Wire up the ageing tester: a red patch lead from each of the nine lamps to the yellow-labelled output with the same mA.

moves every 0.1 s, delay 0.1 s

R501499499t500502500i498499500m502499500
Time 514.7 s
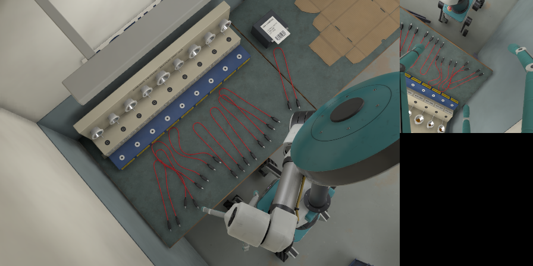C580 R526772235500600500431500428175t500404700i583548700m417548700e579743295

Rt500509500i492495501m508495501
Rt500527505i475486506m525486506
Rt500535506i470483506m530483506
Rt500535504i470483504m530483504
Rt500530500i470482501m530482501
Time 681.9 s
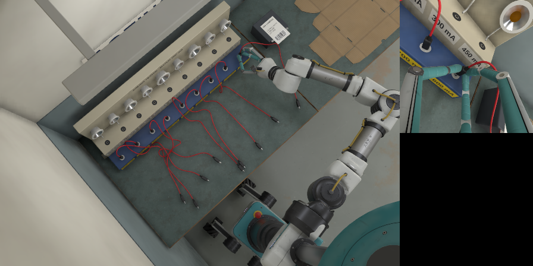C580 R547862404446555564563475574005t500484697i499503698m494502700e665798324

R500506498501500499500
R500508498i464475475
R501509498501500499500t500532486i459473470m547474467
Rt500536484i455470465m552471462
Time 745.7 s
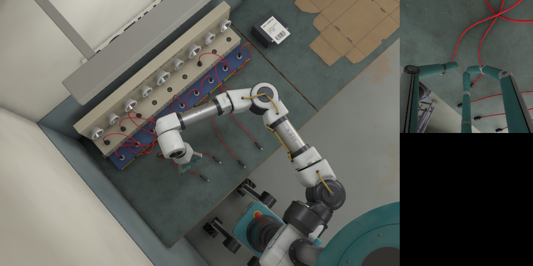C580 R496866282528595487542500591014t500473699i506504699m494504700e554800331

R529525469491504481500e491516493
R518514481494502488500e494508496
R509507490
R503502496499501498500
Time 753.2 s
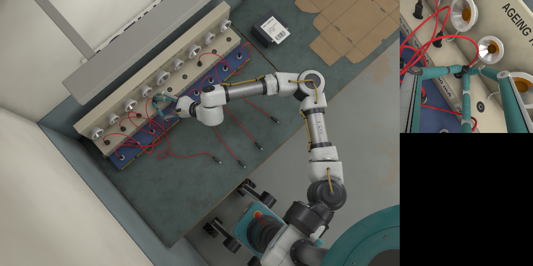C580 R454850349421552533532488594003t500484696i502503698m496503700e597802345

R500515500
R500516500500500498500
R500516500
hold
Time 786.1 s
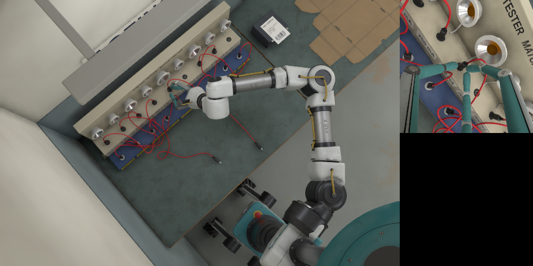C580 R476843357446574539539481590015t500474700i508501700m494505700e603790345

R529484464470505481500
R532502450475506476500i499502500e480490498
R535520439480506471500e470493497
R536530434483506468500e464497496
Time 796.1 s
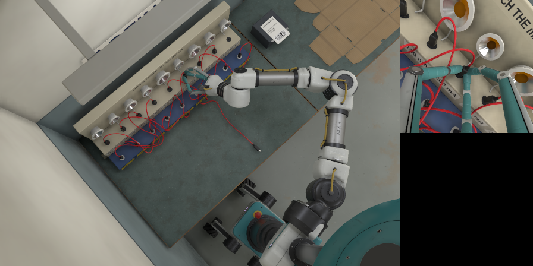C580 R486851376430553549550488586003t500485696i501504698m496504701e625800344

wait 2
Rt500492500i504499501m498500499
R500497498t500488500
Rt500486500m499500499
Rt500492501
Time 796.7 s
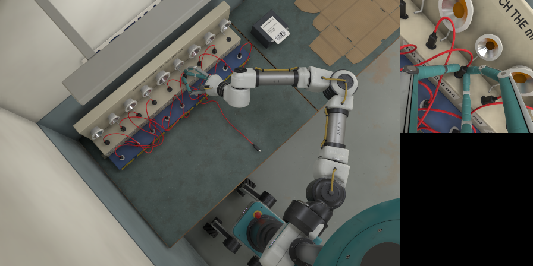C580 R486850377430553549550488585014t500474695i505505699m493504700e625800344

Rt500503501i502498500m502498498
Rt500508501i502496500m503496498
Rt500507500i502495500m504495497
Ri501494500m504494498
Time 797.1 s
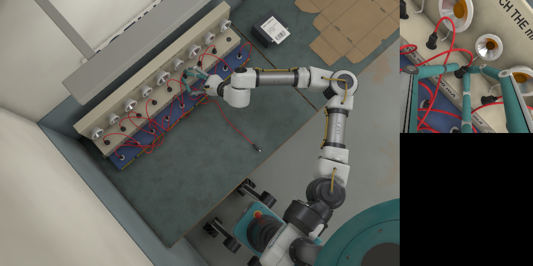C580 R486851377430553549551488585011t500479697i507504700m495504699e625800344

Ri500494499
Rt500501500i498495499
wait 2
R508490492496501497500
R518481487492501494500
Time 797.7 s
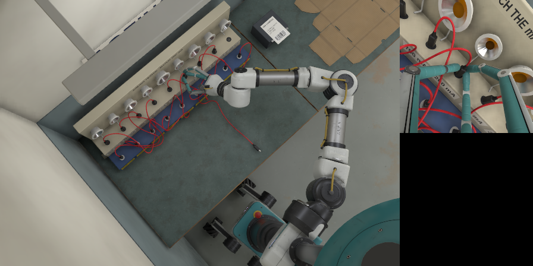C580 R487850376431554548551488585009t500479697i507502700m495503699e625800343

R527469481485502489500
R533464476481502484500i498502499m498503501e509477497
R538472468478502479500t500497501m498504501
R543485459478502475500t500495502
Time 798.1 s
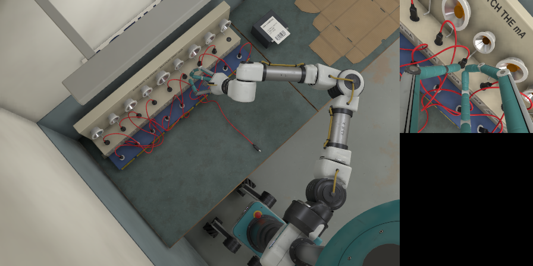C580 R497842369441571539552497585009t500479697i506502700m494502699e628793343

R548502451479503473500t500495502
R551514448481504472500t500497502
R552521446482505472500t500498501
R553524446483505472500
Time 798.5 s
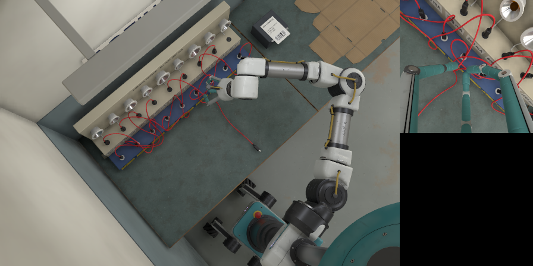C580 R514846352467592521555501584014t500474699i506503699m494503699e626790343

R553526446482505472500e491500502
R553528447482505472500e491502502
R553528447481505473500e494506502
R553529447481505473500e494510502
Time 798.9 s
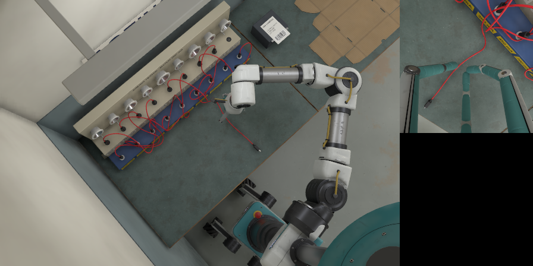C580 R533856333496600502560500580014t500474699i506503699m494503699e623790344

R553530447481505474500
R552530448481505474500
R550530451481505476500
R546530455482505478500
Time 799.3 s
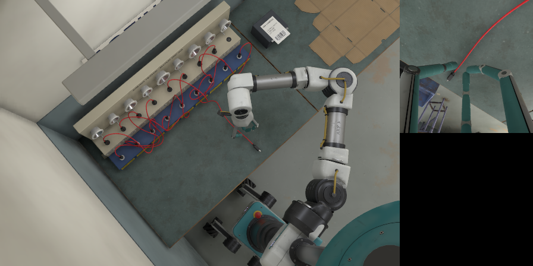C580 R552866314524595480564500577014t500474699i506503699m494503699e622795344

R537525463485504482500
R529520471489503486500
R517511482
hold
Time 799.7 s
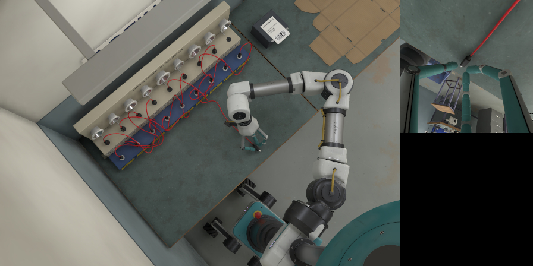C580 R563872303538586465567500574014t500474699i506503699m494503699e622801344

R503501496499500499500
hold
hold
hold
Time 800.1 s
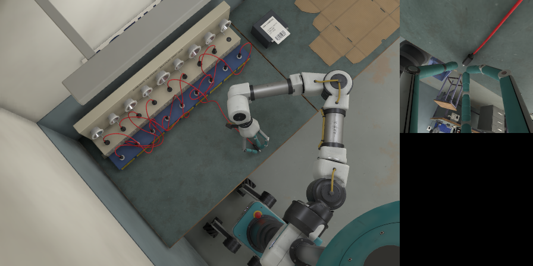C580 R564873302539585464567500574014t500474699i506503699m494503699e622801344

hold
hold
R500500499
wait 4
R497505503500501500500e499499500
R495511507
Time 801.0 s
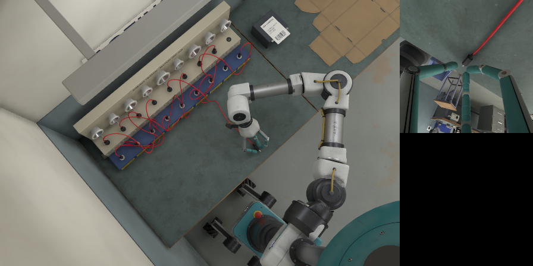C580 R564873302539585464567500574014t500474699i506503699m494503699e622801344

R495515507
R497514504500501500500
R499509501
R499504500
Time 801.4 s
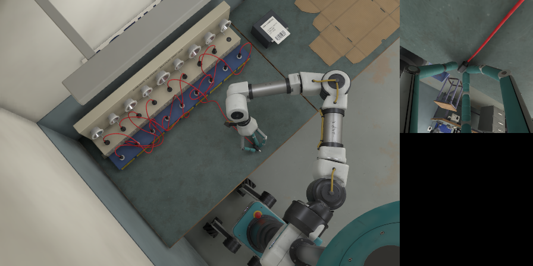C580 R563878304539585464568500573014t500474699i506503699m494503699e621802344

hold
Ri503500502
Ri505500503
Ri507500503
Rt500505500i499498501m505498500
hold
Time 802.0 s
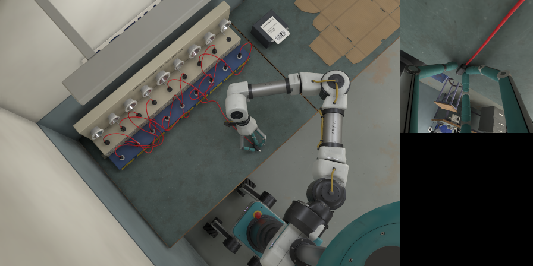C580 R562878305539585464568500573013t500474699i503503699m493503700e621802344

Rt500504500
Rt500505500
Rt500508498i491493496m514494494
Rt500525490i470481482m535482480
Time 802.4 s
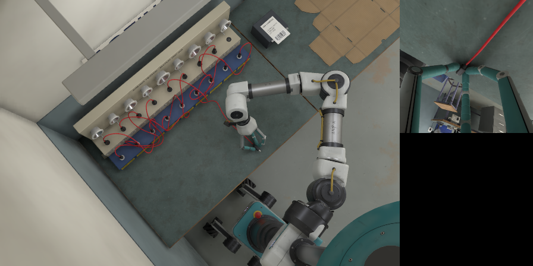C580 R562878305539585464568500573008t500479700i503503699m493502701e621802344

R501495498501500501500t500540481i453472465m551472463
R501484499504500504500t500543478i448469458m556469456
R500473509507500508500t500535484i455473467m549473465
R498466525511500512500t500527490i463476475m542477473
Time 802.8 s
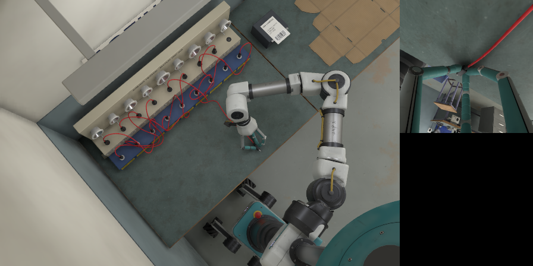C580 R562876305537586466568500573004t500484696i500503698m494502700e624801344

R495462543513500515500
R492459558516500517500
R491457566517500518500
R491457569518500519500t500528489
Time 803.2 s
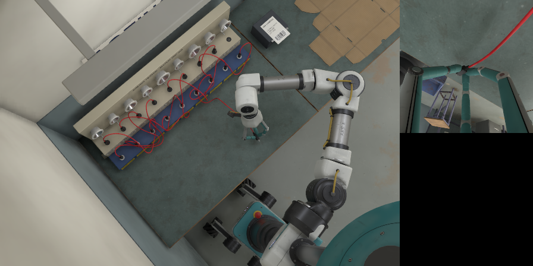C580 R560865320521596479568501573005t500483697i500503698m494502700e634795341

R491458570518500519500t500532486i459473470m547474467
R491459571518500519500t500531487i459473471m547475469
R490463572519500520500t500532487i459473470m547474468
R490468574519500521500t500536484i454471465m552472462
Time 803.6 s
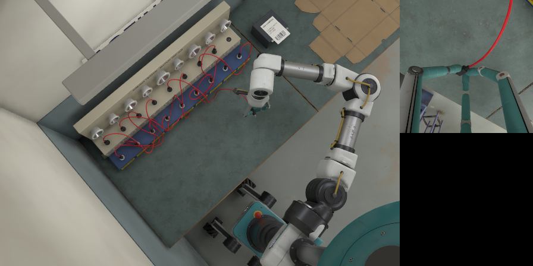C580 R556852345500600499568501573004t500484697i500503698m494502700e644793337

R490475576520500521500t500540481i450468460m556469457
R490481578520500521500
R490486579520500521500
R489489579521500522500m557470456
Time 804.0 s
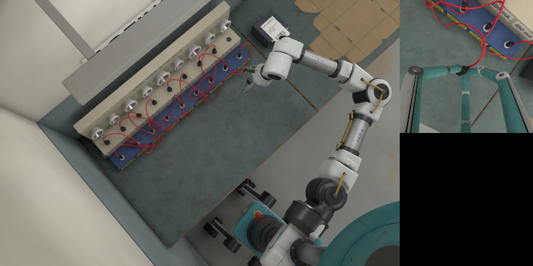C580 R551844372477595520568501573005t500484697i498503698m493501700e652794333

R489492579521500523500
R487493579521500523500
R483499573521500523500
R475508561522500523500
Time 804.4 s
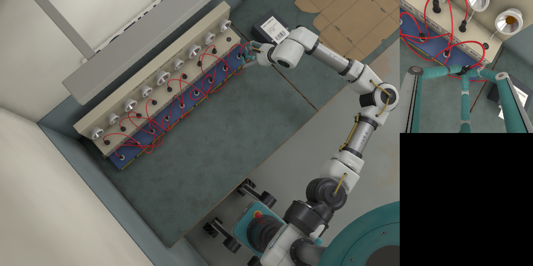C580 R546841400455580540568501573005t500484697i498503698m493501700e657796330

R472515545520500521500
R473516530516500518500
R480512518511500513500
Rt500537483i456470464m555472460
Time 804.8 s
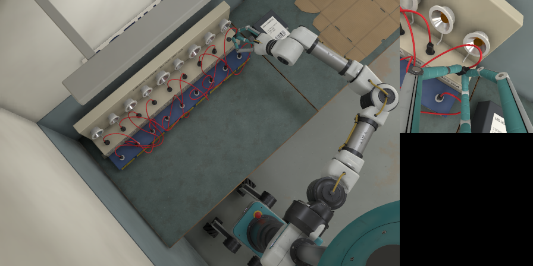C580 R537844417441558555568500573006t500484697i498503698m493501700e656798330

R494502501503500504500t500529488i463474473m547476469
R498500498t500527490i466476476m544478472
hold
hold
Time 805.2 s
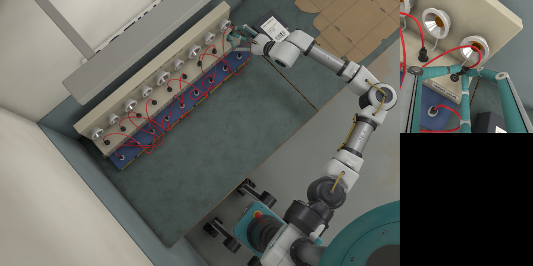C580 R535845419438553557568500573006t500483697i498503698m493501701e656798331

R499499497501500499500
R499499497502500497500
R498499497503500496500
R498499497504500496500
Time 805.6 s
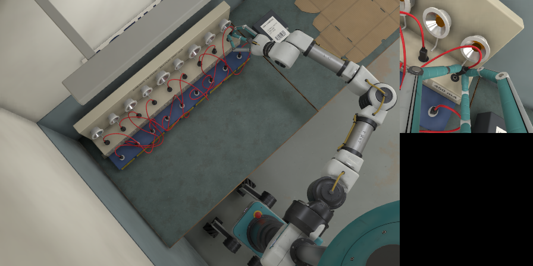C580 R535845419439554558568498573006t500483697i498503698m493501701e656798331

R498499497504500495500
R499499497504500495500
R499499497503500495500
R499500497503500495500
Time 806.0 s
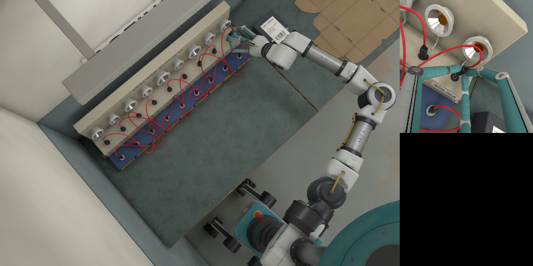C580 R535845419442554560568491573006t500483697i498503698m493501701e655798331

R499500497503500495500
R499500497503500495500
R499499497504500496500
R499499497504500496500
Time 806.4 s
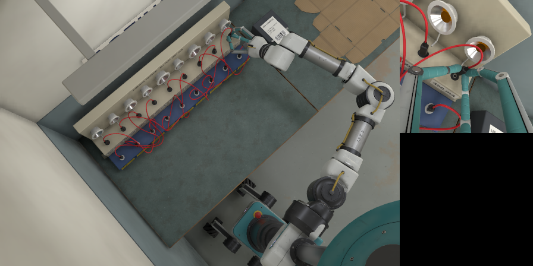C580 R534846418444556562567485573006t500483697i498503698m493501701e654798332

R499499497504500496500
R498500497503500495500
R498500497503500495500
R498500497503501495500
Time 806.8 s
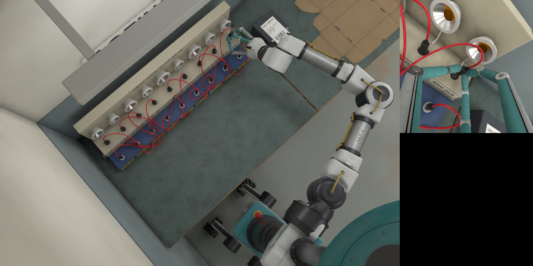C580 R534846418447556564566479572006t500483697i498503698m493501701e653798333

R499499497504501495500
R499499497504501496500
R499500498503500497500
R500502498
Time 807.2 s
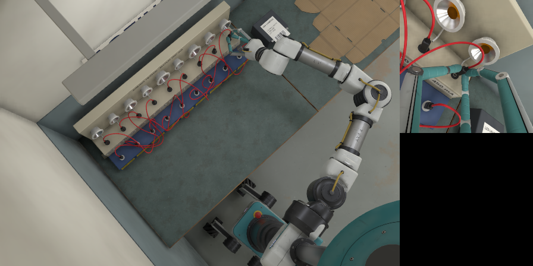C580 R534847418451556567565473571006t500483697i498503698m493501701e651798333

R500504498
R500505498
R500506498500500499500
R500507498501500499500
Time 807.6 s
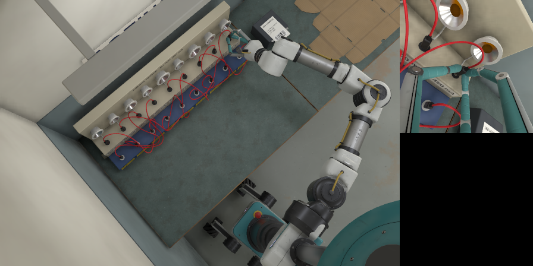C580 R534848418451556567565472571006t500483697i498503698m493501701e651798334

R500508498t500530488i463474473m547476469
R500510497501500498500t500534485i459472468m551473464
R500509498t500538483i454469463m555471459
Rt500540481i452468460m557469456
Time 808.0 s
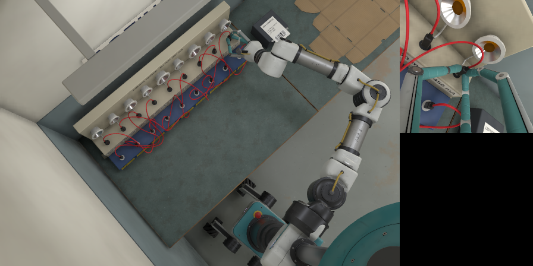C580 R534849418451555568564470570005t500484696i498504698m493502700e651798334

Rm557469456
hold
Rt500538482
hold
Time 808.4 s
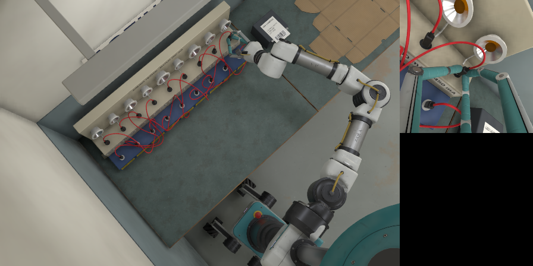C580 R534850418452555568564469570005t500485696i497504698m493502701e651798334

R499507499
R498508499498500497500
R498509499498500496500
R498511500498500496500t500538482
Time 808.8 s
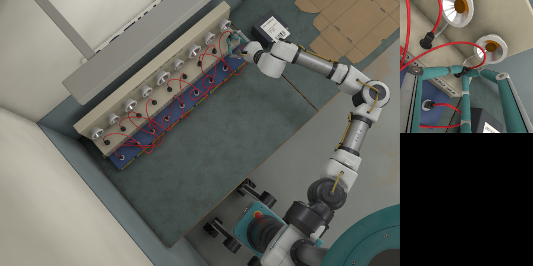C580 R534850418453556568564469570005t500485696i498505698m493502701e650798334

R499513500
R500515500
hold
R500512499
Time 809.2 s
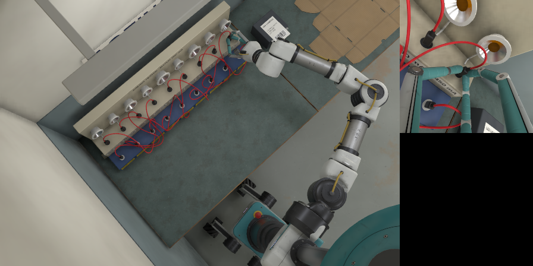C580 R534851418453557568563468571005t500486695i497505698m493503701e649799335

R500510499
R500505499
R500501499499500499500
R500498498499500500500
R500497498499500501500
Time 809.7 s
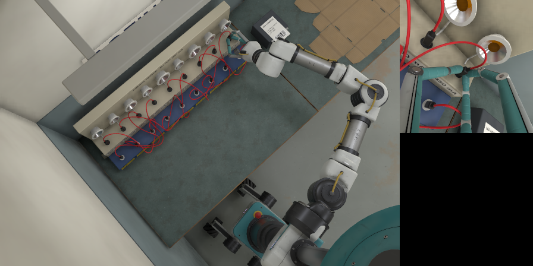C580 R534851418453558567563469571006t500486695i497505698m493503701e649799335

hold
hold
hold
Rt500508497i481482487m531484483
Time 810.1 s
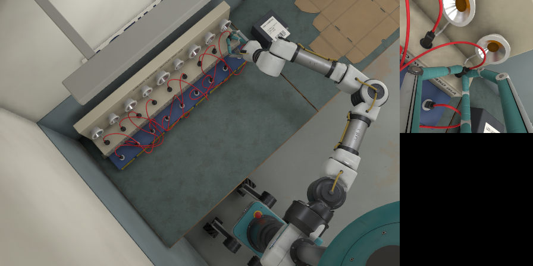C580 R534851418453558567564470571006t500486695i497505698m492502701e650798334

Rt500490500i509499502m502501499
R499498497t500488500i508499502
Rt500489500
Rt500498501i503498500
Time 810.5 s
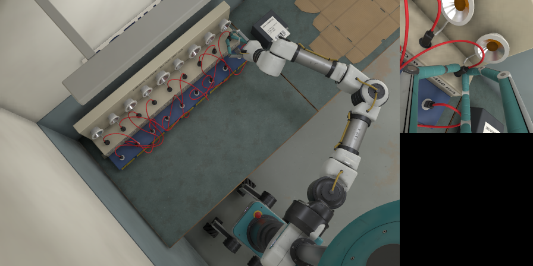C580 R534851418453558567564470571014t500475695i504506700m493504700e650798334

Rt500505501i504495500m502499499
Rt500507501i505492500m504498498
Ri506490499m505497497
Ri505490499m505497497
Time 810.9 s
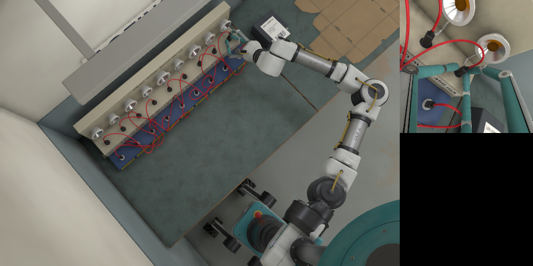C580 R534851418453558567564470571011t500478697i506504700m494503700e650798334

Ri504490499
Rt500502499m503499499
hold
Ri498501500m498501501
Rt500502500i497501500
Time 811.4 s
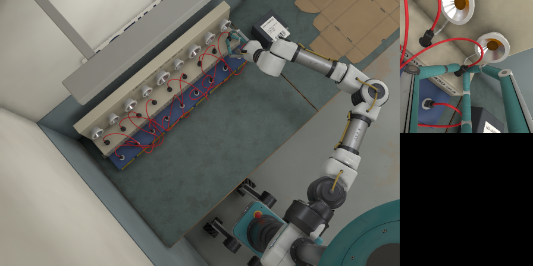C580 R534851418453558567564470571010t500479696i507503699m496503699e650798334

R500493494497500500500i496501500
R507487490492501501500i497498500
R513479485485502500500t500499500i499495499m502497500
R517471479479503499500i500492499m504496500
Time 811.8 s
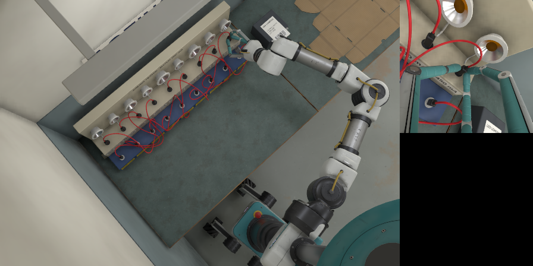C580 R536848416454562563565475572009t500481696i504504700m493503700e651798334

R521466473474503497500t500498501i501494499m502499500
R526461466471503495500t500496502i500500499
R532460455473502493500t500495502i500503499m500501499
R537462446478501491500i500504500
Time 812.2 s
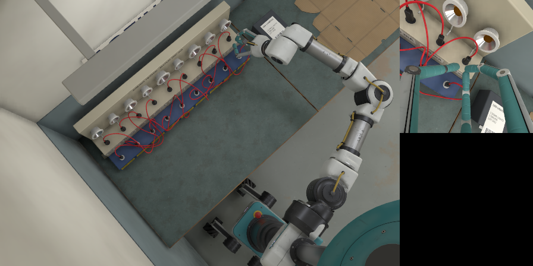C580 R544838404458580543567495574011t500476698i506501699m494503700e652795333

R539467442484500490500t500498501m500501500
R539471443488500490500t500499501
R534476450491500491500
R528481460494500493500
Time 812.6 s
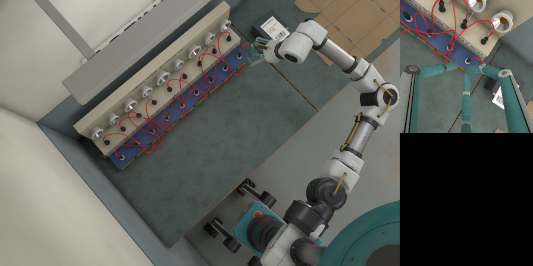C580 R556829385466589530567500574014t500474699i506503699m494504700e657794330

R519487473496500495500
hold
R504496493
hold
